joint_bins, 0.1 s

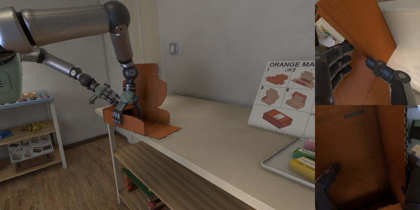R joints 102 8 -122 83 -64 25 -16, 515 -47 29, -18 -1 -98, -98 -1 18, 100, tips 0 -61 143, 23 53 147, 0 56 147, -23 57 146. L joints 90 65 -119 120 -9 -3 24, 536 122 87, 45 -70 -55, 47 71 -52, 25, tips 0 5 140, 23 -32 145, 0 -38 146, -23 -38 146. Torso joints 702. Base. Camera 127 -892 326, 54 81 -24, 82 -57 -7

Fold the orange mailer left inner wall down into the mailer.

128 128 128 128 128 128 128 171 128 128 128 128 128 128 128 128 128 128 128 128 134 121 130 128 112 124 144 115 128 128 128 128 128 128 128 128 128 128 128 128 128 128 128 128
